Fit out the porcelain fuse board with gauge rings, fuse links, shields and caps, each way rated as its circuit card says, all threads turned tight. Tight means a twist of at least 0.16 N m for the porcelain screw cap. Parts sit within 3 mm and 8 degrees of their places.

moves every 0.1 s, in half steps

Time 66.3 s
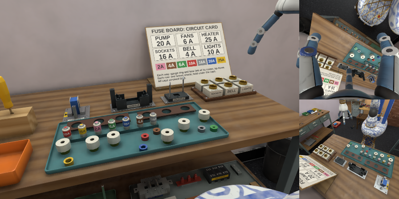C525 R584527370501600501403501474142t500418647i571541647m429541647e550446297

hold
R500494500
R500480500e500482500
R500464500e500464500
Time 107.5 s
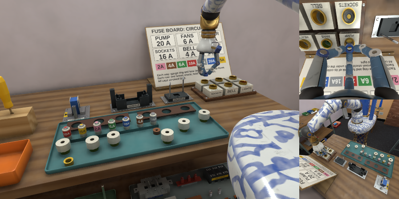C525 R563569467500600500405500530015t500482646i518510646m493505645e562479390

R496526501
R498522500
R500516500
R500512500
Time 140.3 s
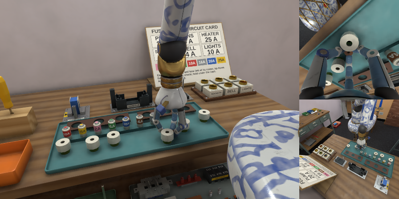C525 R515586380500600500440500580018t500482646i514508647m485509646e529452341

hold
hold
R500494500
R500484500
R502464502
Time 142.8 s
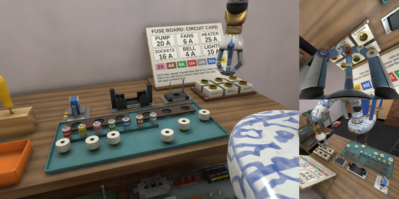C525 R583563449500600499440501580018t500482646i514508647m485508646e562462380

R519530522
R506520507t500510495i488492493m511493494
R500510502t500508496i490494494m509495495
hold
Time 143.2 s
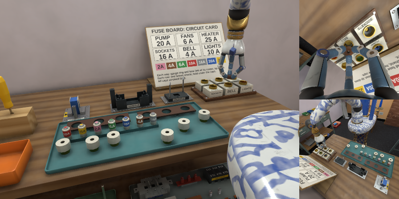C525 R585568452500600500440500580018t500482646i514508647m485508646e564466384

Ri490494495
hold
hold
hold
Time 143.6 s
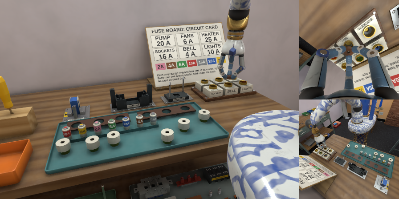C525 R585568452500600500440500580018t500482646i514508647m485509646e564466383

R500512500
R500524500
R500526502
R500520502
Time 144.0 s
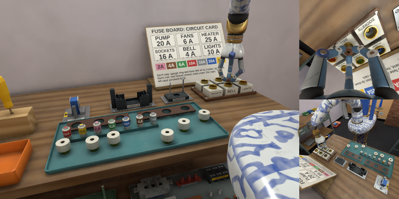C525 R585572452500600500440500580018t500482646i514508647m485509646e564468385

R500514500
R500512500
hold
hold
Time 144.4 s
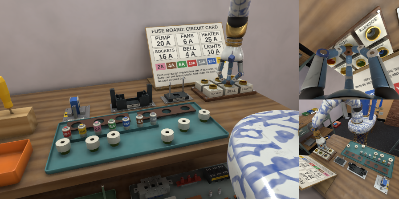C525 R585575452500600500440500580018t500482646i514508647m485509646e564469386

hold
Rt500504498i495496497m504497498
Rt500499500i500499500m501500500
Ri501501500m499500500
Rt500499500i501501500m499501500
Rt500498500i502501500m498501500
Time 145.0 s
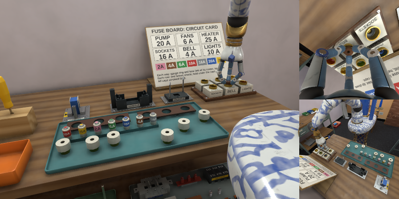C525 R585574452500600500440500580022t500480646i515509647m484509646e564469386

Rt500497500i502501500m498502500
Rt500496500i503502500m496502500
Rt500498500i505503500m497502500
Rt500499500
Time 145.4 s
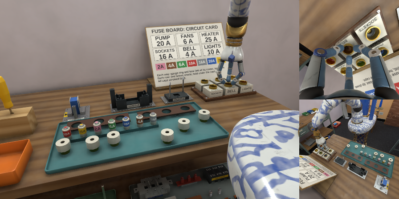C525 R585574452500600500440500580029t500476646i518511647m481511646e564469386

Rt500499500
Rm499501500
hold
hold
R500478498500496500500
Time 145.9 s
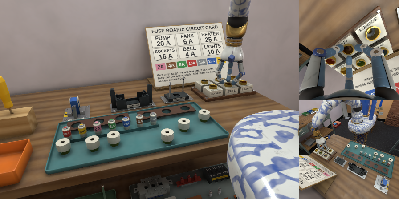C525 R585574452500600500440500580033t500476646i521512647m479512646e564469386

R492454494500492500500i499499499
R468442476500484500500
R439446458500476500500
R418458445500476500500
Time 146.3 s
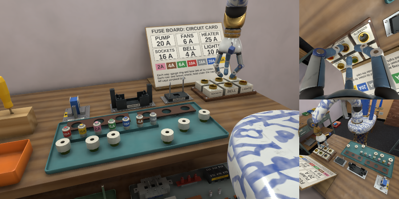C525 R579564448500600501432499573032t500476646i520511646m479512646e561460379

R410472438498480500500e456456442
R408484439498484498500i501501500
R406492437498486498500
R408496437498486500500
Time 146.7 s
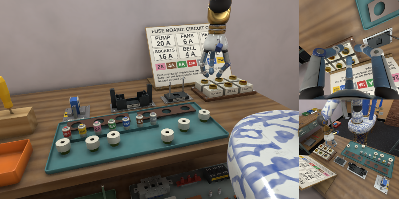C525 R559560436500600501423500564033t500476646i521512646m479512646e553452367

R408498437498486500500
R408498437500484500500
R408500437500482500500e465486453
R408500437498482500500
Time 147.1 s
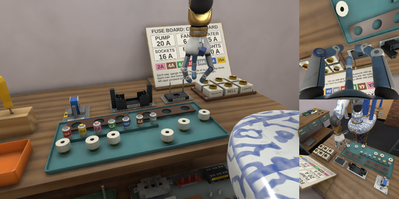C525 R540560423500600501416500554033t500476646i521512646m479512646e546448357

R408500439498484500500
R408500439498486500500
R408500437500486500500
R408502437500486500500
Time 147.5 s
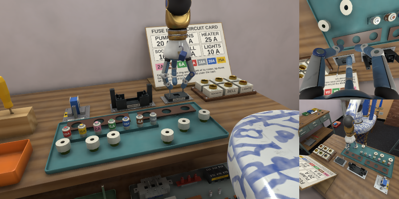C525 R520560410500600500411500545033t500476646i521512646m479512646e540446348

R408504437498488500500e467506462
R410508438498486500500e465512465
R411512440500484500500e466514469
R418518447500480500500e468516476
